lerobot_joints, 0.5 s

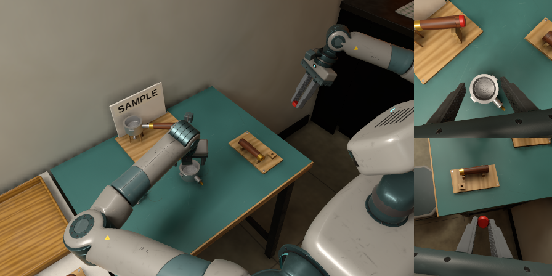R joints 65 75 -54 110 -80 85 -37, 535 -414 155, 15 33 -93, 94 -33 3, 25. L joints 74 27 -78 110 -118 81 44, 628 15 67, 33 -25 -91, -60 -80 0, 82. Torso joints 646. Base. Camera -2 429 971, 54 -43 -72, -63 -77 -2
{"right_j1.pos": 65.3, "right_j2.pos": 75.3, "right_j3.pos": -54.1, "right_j4.pos": 110.2, "right_j5.pos": -80.4, "right_j6.pos": 85.5, "right_j7.pos": -37.4, "right_grip.pos": 20, "left_j1.pos": 74.4, "left_j2.pos": 26.9, "left_j3.pos": -78.4, "left_j4.pos": 109.8, "left_j5.pos": -118.4, "left_j6.pos": 81.0, "left_j7.pos": 43.9, "left_grip.pos": 64, "t1.pos": 645.7, "forward.pos": 0.0, "left.pos": 0.0, "turn_left.pos": 0.0}

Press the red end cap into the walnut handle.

{"right_j1.pos": 65.3, "right_j2.pos": 75.3, "right_j3.pos": -54.1, "right_j4.pos": 110.3, "right_j5.pos": -80.4, "right_j6.pos": 85.5, "right_j7.pos": -37.4, "right_grip.pos": 12, "left_j1.pos": 74.7, "left_j2.pos": 26.8, "left_j3.pos": -78.6, "left_j4.pos": 109.9, "left_j5.pos": -118.6, "left_j6.pos": 81.0, "left_j7.pos": 44.1, "left_grip.pos": 42, "t1.pos": 645.6, "forward.pos": 0.0, "left.pos": 0.1, "turn_left.pos": 0.0}
